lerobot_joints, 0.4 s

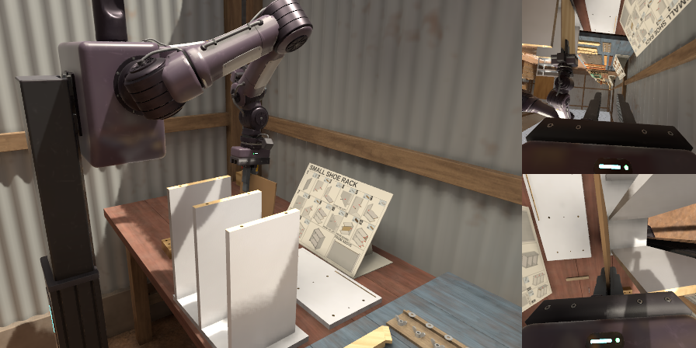R joints 118 17 -128 114 -57 21 -91, 381 -81 316, -13 -5 -99, -99 -3 13, 4. L joints 104 48 -98 63 -62 67 39, 609 195 563, 1 -91 -42, 100 1 0, 28. Torso joints 871. Base. Camera -199 -993 711, 54 78 -31, 83 -56 1
{"right_j1.pos": 118.0, "right_j2.pos": 17.5, "right_j3.pos": -128.0, "right_j4.pos": 113.8, "right_j5.pos": -56.5, "right_j6.pos": 20.9, "right_j7.pos": -91.1, "right_grip.pos": 3, "left_j1.pos": 104.1, "left_j2.pos": 48.3, "left_j3.pos": -97.8, "left_j4.pos": 62.9, "left_j5.pos": -61.9, "left_j6.pos": 67.4, "left_j7.pos": 38.7, "left_grip.pos": 25, "t1.pos": 870.5, "forward.pos": 0.0, "left.pos": 0.0, "turn_left.pos": 0.0}

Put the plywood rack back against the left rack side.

{"right_j1.pos": 118.2, "right_j2.pos": 18.0, "right_j3.pos": -126.7, "right_j4.pos": 118.0, "right_j5.pos": -56.5, "right_j6.pos": 16.9, "right_j7.pos": -87.9, "right_grip.pos": 0, "left_j1.pos": 104.0, "left_j2.pos": 48.3, "left_j3.pos": -97.8, "left_j4.pos": 63.0, "left_j5.pos": -61.9, "left_j6.pos": 67.4, "left_j7.pos": 38.7, "left_grip.pos": 25, "t1.pos": 871.0, "forward.pos": 0.1, "left.pos": 0.1, "turn_left.pos": 0.0}
